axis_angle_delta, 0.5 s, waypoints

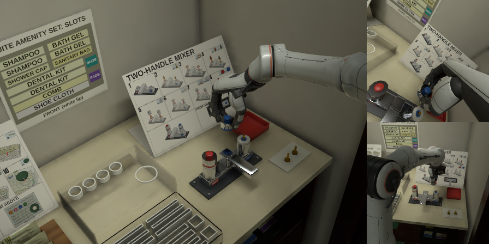R 666 -104 160, -1 1 -100, 100 0 -1, 37, tips 22 37 176, 34 97 178, 9 94 178, -14 61 79, -31 60 72. Base. Camera -11 595 964, 61 -47 -64, -64 -76 -6

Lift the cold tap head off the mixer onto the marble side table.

position: 6.7 3.4 -5.2; rotation: -0.51 -0.85 -0.12 0.7; gripper: 2.1; thumb: 0.3 3.8 -1.2; index: -0.3 -2.0 -0.6; middle: -0.1 -1.7 -0.7; ring: 0.0 -0.1 0.1; little: 0.1 0.0 0.0
base: 0.0 0.0 0.0
